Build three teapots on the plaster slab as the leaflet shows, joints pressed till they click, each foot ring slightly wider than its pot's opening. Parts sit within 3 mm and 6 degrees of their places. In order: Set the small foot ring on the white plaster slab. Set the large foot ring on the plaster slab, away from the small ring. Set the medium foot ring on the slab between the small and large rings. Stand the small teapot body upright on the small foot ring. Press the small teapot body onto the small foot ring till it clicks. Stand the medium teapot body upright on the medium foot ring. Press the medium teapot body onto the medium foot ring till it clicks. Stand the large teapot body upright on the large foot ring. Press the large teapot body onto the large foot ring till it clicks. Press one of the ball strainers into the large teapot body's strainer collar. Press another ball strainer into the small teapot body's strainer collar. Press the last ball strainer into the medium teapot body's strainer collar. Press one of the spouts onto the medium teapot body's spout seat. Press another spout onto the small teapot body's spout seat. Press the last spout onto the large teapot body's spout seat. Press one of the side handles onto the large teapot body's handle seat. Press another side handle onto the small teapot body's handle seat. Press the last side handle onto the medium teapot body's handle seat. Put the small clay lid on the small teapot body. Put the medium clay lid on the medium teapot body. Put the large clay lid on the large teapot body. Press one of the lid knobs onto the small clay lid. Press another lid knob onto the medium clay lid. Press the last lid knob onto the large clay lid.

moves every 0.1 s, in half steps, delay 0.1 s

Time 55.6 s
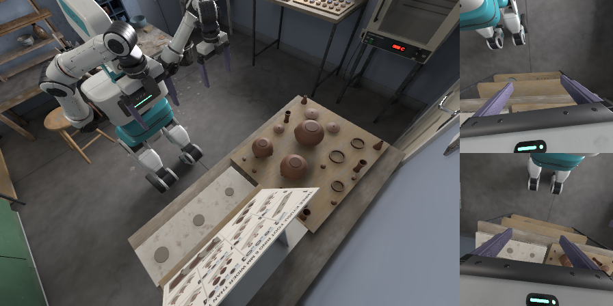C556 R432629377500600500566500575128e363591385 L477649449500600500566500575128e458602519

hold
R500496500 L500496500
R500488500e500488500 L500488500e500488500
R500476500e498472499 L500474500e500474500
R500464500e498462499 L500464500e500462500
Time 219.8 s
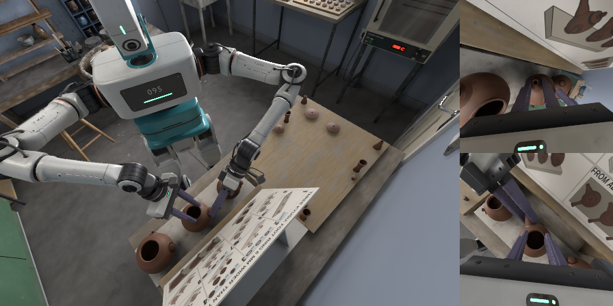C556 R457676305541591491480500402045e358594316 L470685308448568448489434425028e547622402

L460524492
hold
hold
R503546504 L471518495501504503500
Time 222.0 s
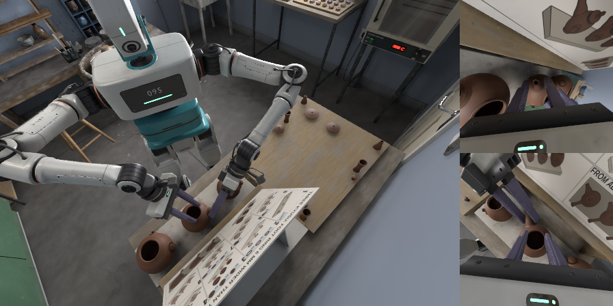C556 R457676305542590491480500402045e357594316 L471685308449568448489434425042e548622403

R499484502503498499500 L520486509
R499470502 L530476516
R503462504500502500491 L541466521500502500506
R522452519500510500500 L553448525501500494500
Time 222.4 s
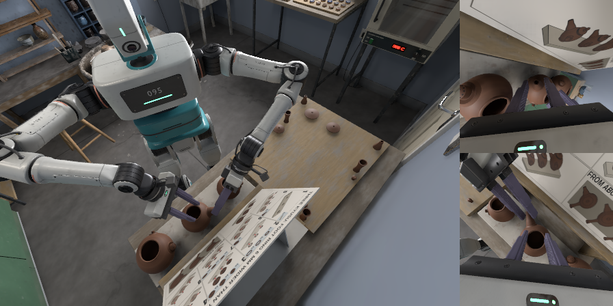C556 R457673305543590493481501402045e356593316 L474682310449568448489434425042e549621407

R544448538500518500500 L563436530503498488500
R559464554499526502500e572444520 L576436536503498484500
R568486563499532502500e592446525 L586448538503498479500e511468556
R571504566499534502500e603458530 L591458540503498479500e509472557
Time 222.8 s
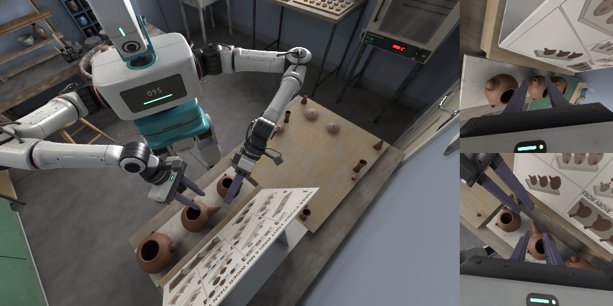C556 R465663312541590488468501405036e364584319 L488670316455573448484436424048e553615418

R569516565500534500500e606472534 L593466541505498480500
R564530561500534500500e608486537 L597474543506498478500
R560542557500532500500e603498539 L600476542506498478500
R541546539500526500500e580508531 L601480543504496478500
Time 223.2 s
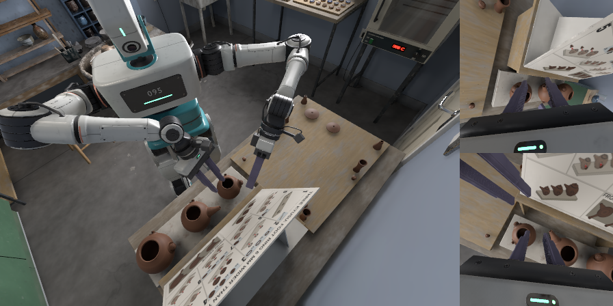C556 R480666327535591477445500416036e388578327 L509661326468580450476442422048e554610431

R522542519500518500500e551512519 L601486545504496478500
R508526506501510498500 L601490545506498478500
L601492543505498480500
L601494543503496479500
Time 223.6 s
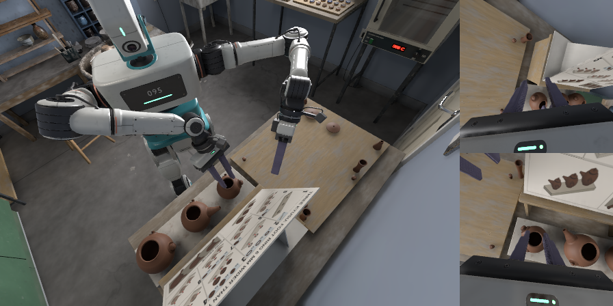C556 R486674332531591472434500425036e400579332 L528658335481585451469448420048e554611442

L603494544504496478500
L603498544504496478500
L603502544504496478500
L603504544504496478500
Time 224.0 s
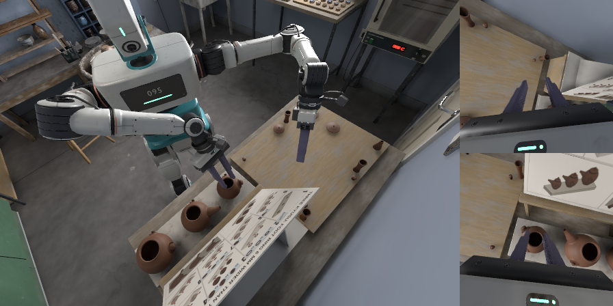C556 R486674332532591472434500425036e400579332 L553656346497589454463456418048e552613450

L603506544506498478500
L603508544506498478500
L604510542503496479500
L604512542503496479500
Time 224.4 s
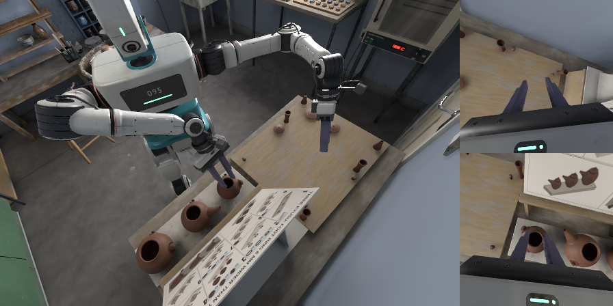C556 R486674332532591472434500425036e400579331 L576658355512589457458465416048e551614456

L603516544504496478500
L601518543504496478500
L600520540504496478500
L600524540504498478500
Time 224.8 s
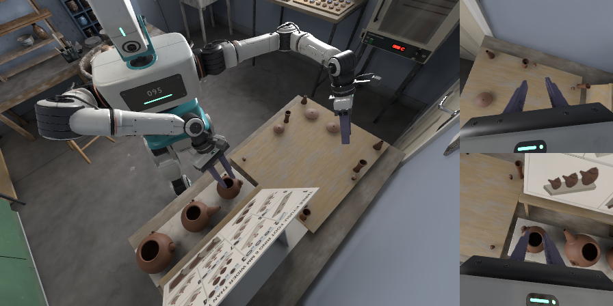C556 R486674332532591472434500425036e400579331 L596660364525588459456473414048e550615460

L600528540504498478500
L599534538504496478500
L596538536504496478500
L593546532504496478500
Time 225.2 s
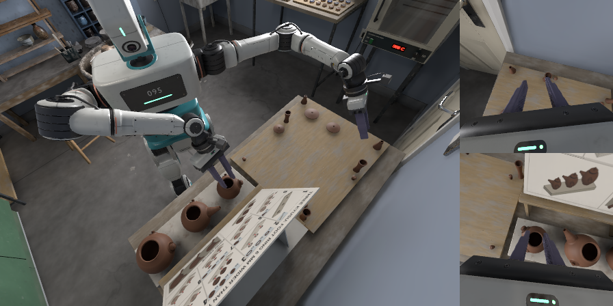C556 R486674332532591472434500425036e400579331 L620667374542583463454484413048e550616460

L589554531501496478500
L581566525501498478500
L569572517503498479500
L546566506502498481500
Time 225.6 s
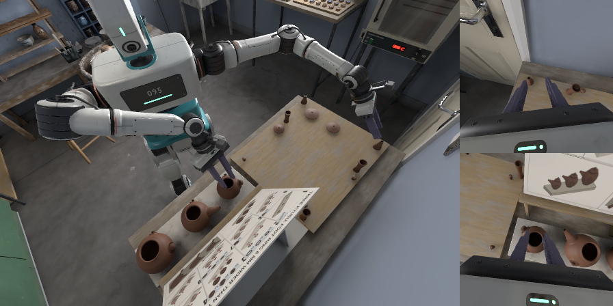C556 R486674332532591472434500425036e400579331 L640679381555576466454494411048e551617457

L524552500501498487500
R499500502 L510530498501498494500
hold
hold
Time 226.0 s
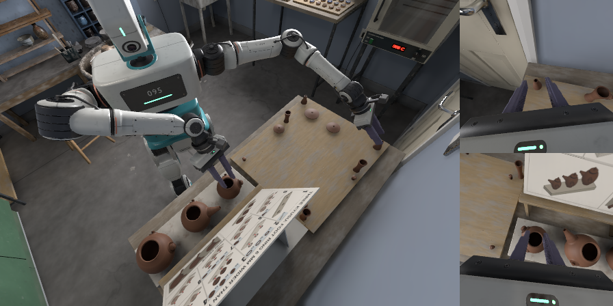C556 R486674332532591472434500425036e400579332 L647690382562572468455500411048e552619452

hold
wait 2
L499498502
hold
hold
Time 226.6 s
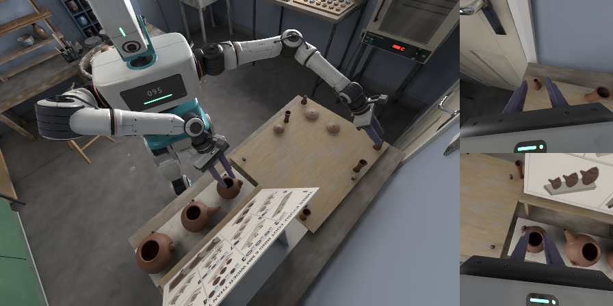C556 R486674332532591472434500425036e400579332 L647690382563571468455500411048e552619452

hold
L505516498
L512530497499500497500
L516538494
L514538493
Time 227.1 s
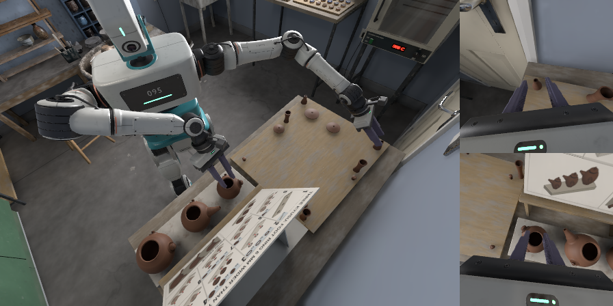C556 R486674332532591472434500425036e400579332 L648693382563571468455500411048e552619450

L511532494
L511526496
L509518495
L505514498
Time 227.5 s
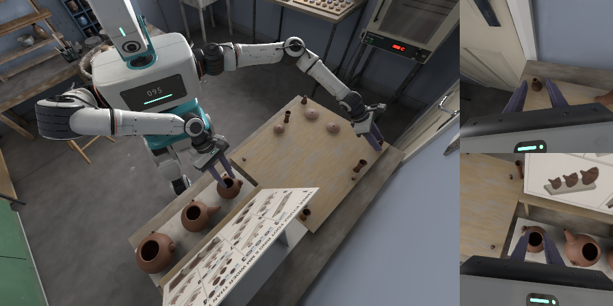C556 R486674332532591472434500425036e400579332 L651700380564570468455500411048e553622444

hold
L500502500
hold
L500502500500500500460
L500500500500500500460
